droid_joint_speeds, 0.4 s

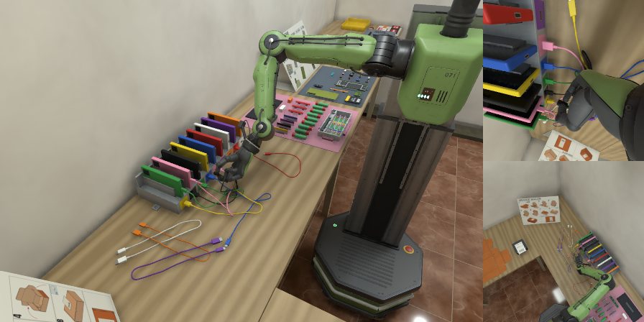R joints -46 93 106 -38 -64, 452 -568 99, 85 -52 -7, -4 6 -100, 1, tips 20 35 107, 18 58 107, 6 46 62, -10 43 56. Torso joints 687. Base. Camera 1108 -134 789, -69 -35 -63, -44 90 -2

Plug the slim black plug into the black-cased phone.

[0.23, -0.31, -0.35, 0.46, -0.56, 1.00, 0.000, 0.006, -0.002, 0.000, -0.002, -0.003, 0.000, 0.000, 0.000, 0.000, 0.000, 0.000, 0.001, 0.000, 0.000, 0.000]
